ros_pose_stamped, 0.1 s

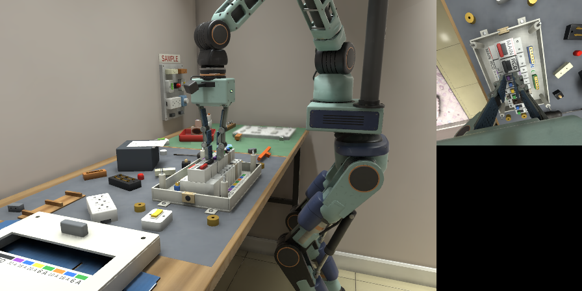R 292 479 884, 0 0 -100, 100 -1 0, 19. Base. Camera -7 1226 1093, 35 -91 -23, -93 -36 -2
pose: {position: {x: 0.2917, y: 0.4787, z: 0.8845}, orientation: {x: -0.712, y: -0.702, z: 0.000, w: 0.002}}
gripper: {position: 0.0190}
base: {forward: 0.0000, left: 0.0000, turn_left: 0.000}

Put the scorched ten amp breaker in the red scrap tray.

pose: {position: {x: 0.2917, y: 0.4787, z: 0.8880}, orientation: {x: -0.712, y: -0.702, z: 0.000, w: 0.002}}
